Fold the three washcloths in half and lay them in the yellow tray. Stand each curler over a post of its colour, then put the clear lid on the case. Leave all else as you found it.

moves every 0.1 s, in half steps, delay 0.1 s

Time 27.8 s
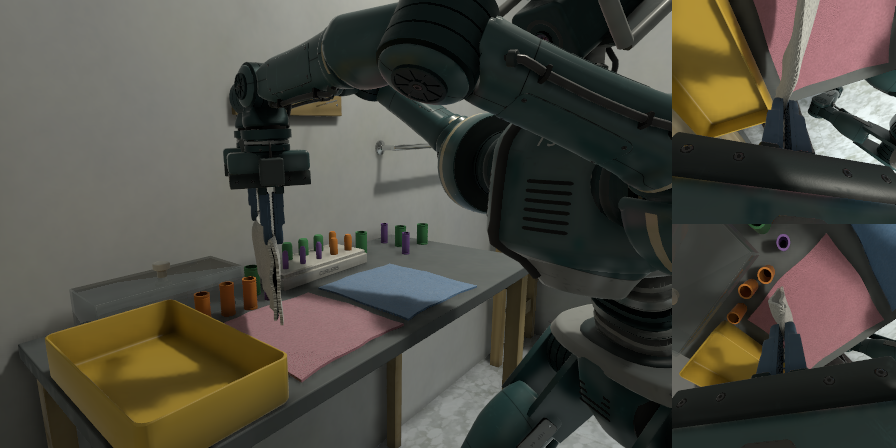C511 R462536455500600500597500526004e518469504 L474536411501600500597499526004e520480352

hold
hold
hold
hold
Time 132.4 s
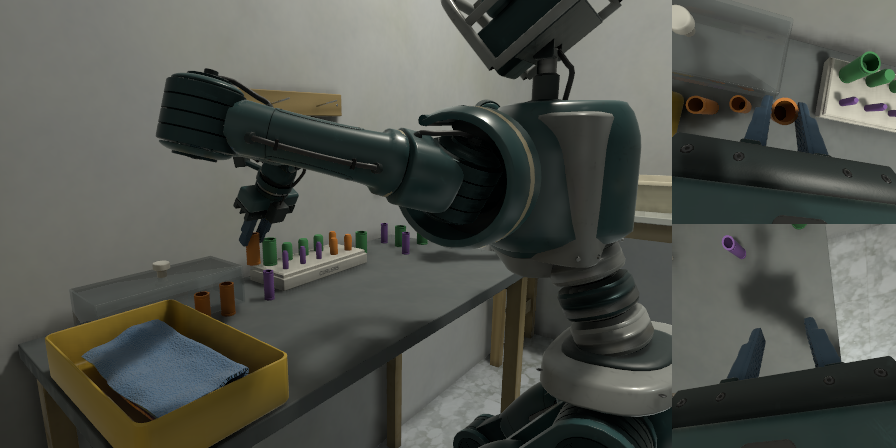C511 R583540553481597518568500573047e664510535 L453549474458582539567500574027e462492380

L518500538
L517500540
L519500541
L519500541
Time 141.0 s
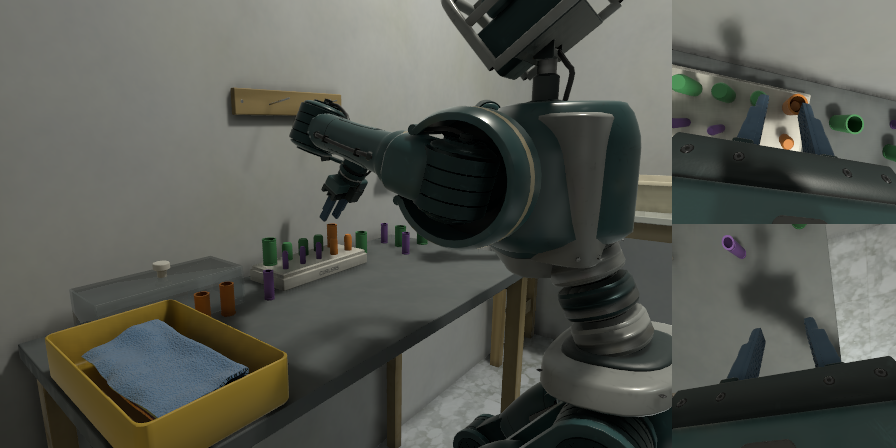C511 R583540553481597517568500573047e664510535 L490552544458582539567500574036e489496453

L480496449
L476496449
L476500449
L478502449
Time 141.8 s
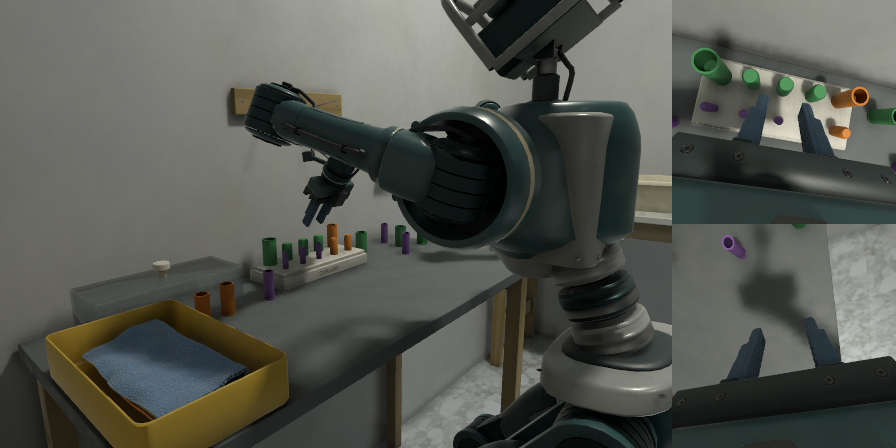C511 R583540553481597517568500573047e664510535 L480551521458582539568500574036e472491432

L477502453
L477502453
L478504451
L477504453
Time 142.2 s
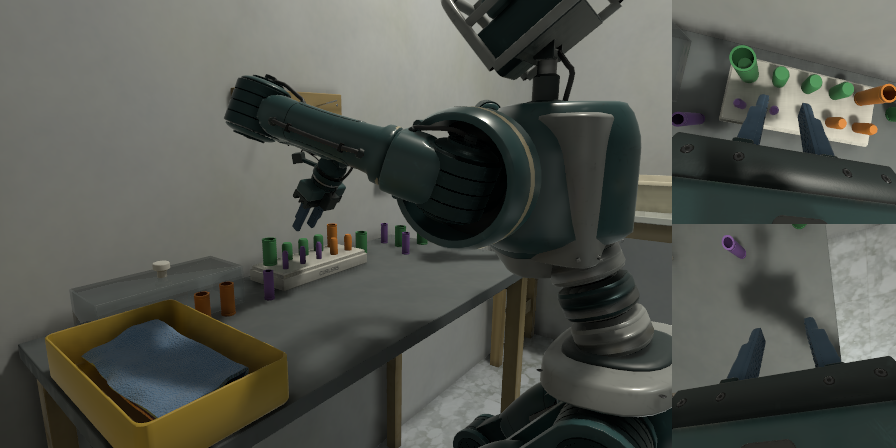C511 R583540553481597517568500573047e664510535 L475552511458582539567500574036e467489421

L477504453
L475504453
L475502455
L475504455e489498452
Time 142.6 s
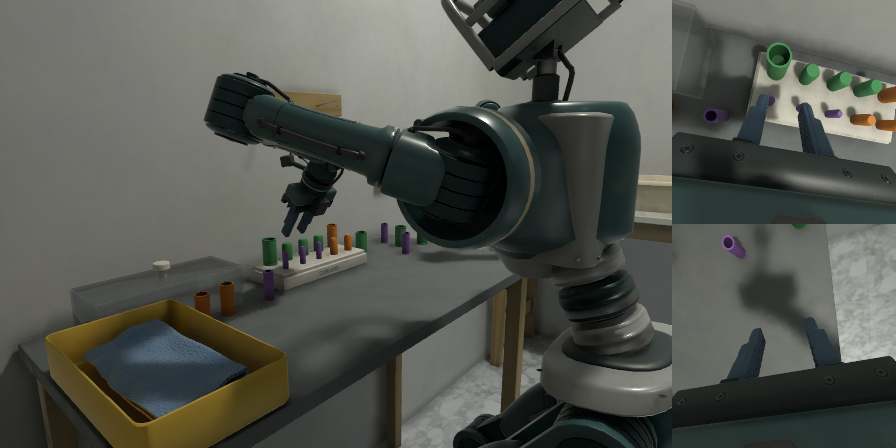C511 R583540553481597518568500573047e664510535 L469552500458582539568500574036e463490410

L473506455
L473504455
L473504457
L471504458
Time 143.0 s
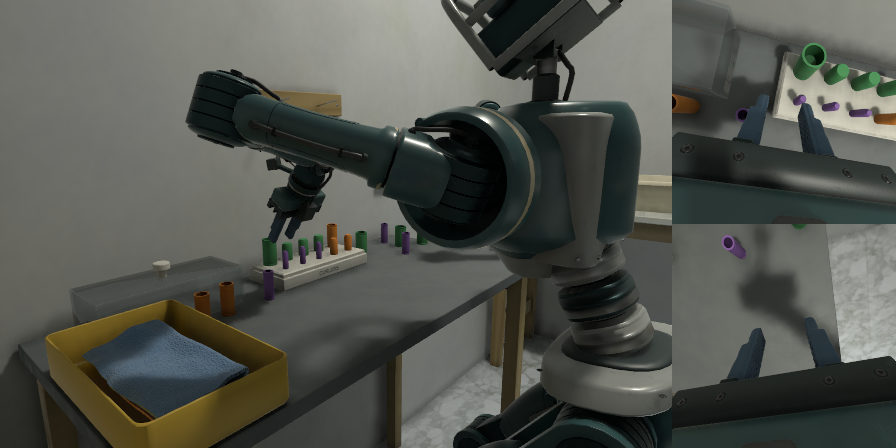C511 R583540553481597518568500573047e664510535 L464553491458582539567500574036e462490402

L471506458
L469506458
L466506460e500506450
L466506460
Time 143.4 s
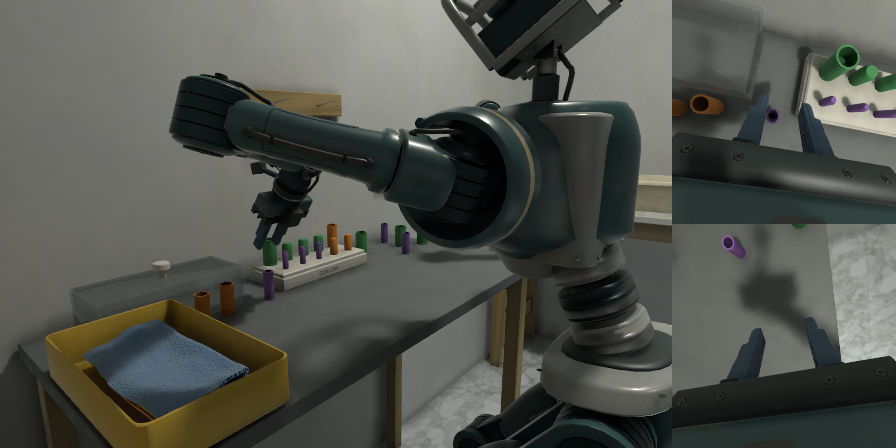C511 R583540553481597517568500573047e664510535 L458554482458582539567500574036e460493390

L466506460
L466508460
L468508464
L470510466
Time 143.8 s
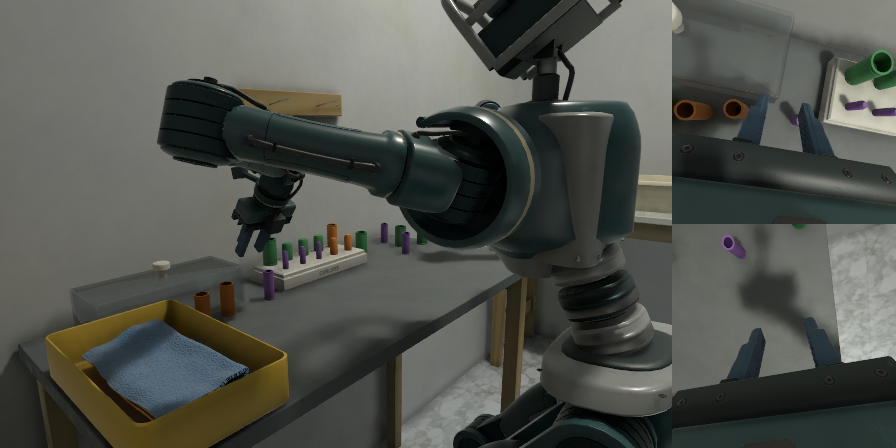C511 R583540553481597518568500573047e664510535 L449556472458582539567500574036e461497377

L473510469
L479510471
L485510476
L486512480e505506478
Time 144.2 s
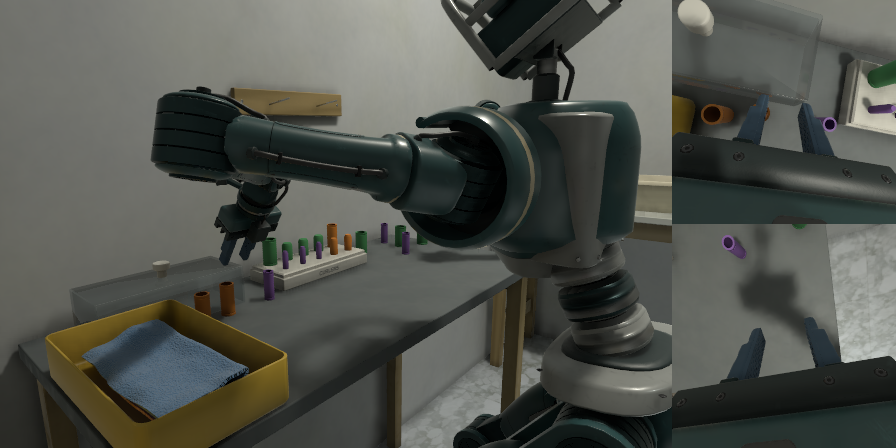C511 R583540553481597517568500573047e664510535 L444558465458582538567500574036e462500370

L490512483e504506482
L491512487e504504486
L495512489e503502490
L495506491
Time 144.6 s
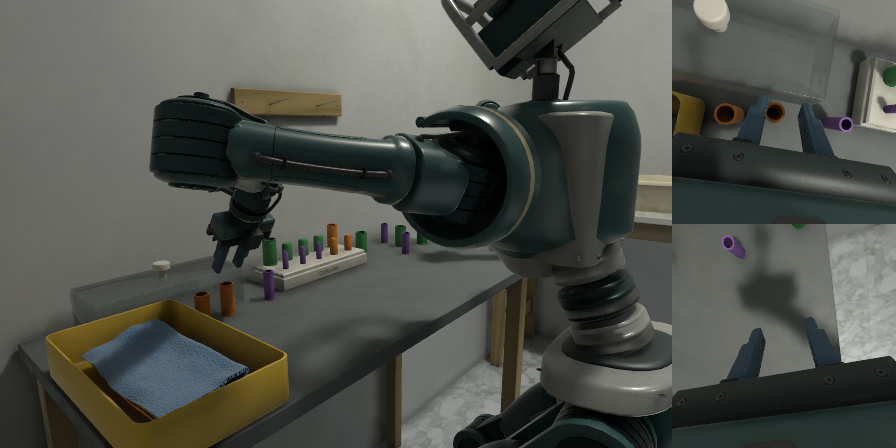C511 R583540553482597517568500573047e664510535 L441561462458582538567500574036e463501367

L498502496502500500500
hold
hold
hold
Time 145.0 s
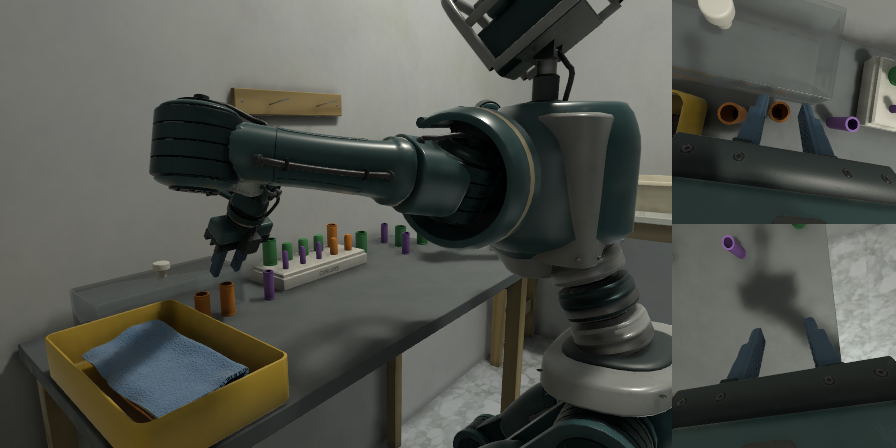C511 R583540553481597518568500573047e664510535 L441562461458582539567500574036e463501366

L500502500
L500506500
L498510500
L498516500
L500522498
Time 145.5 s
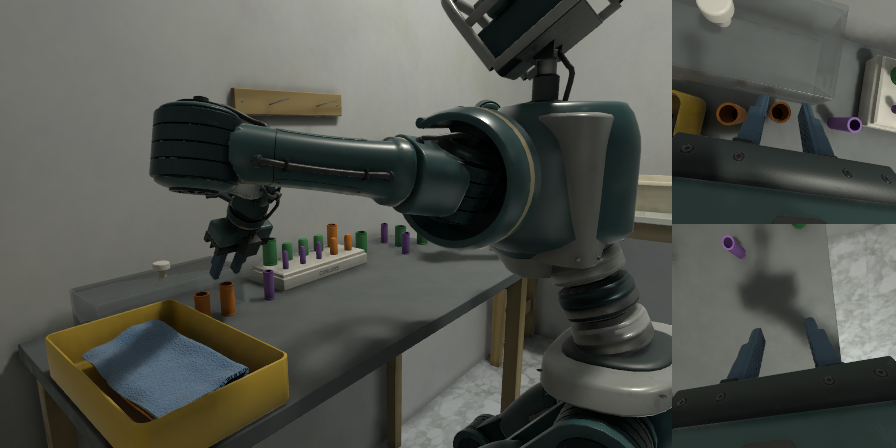C511 R583540553481597518568500573047e664510535 L441564461458582539567500574036e463502366

L500526498
L500528500
L500530500498500500500
L500524500
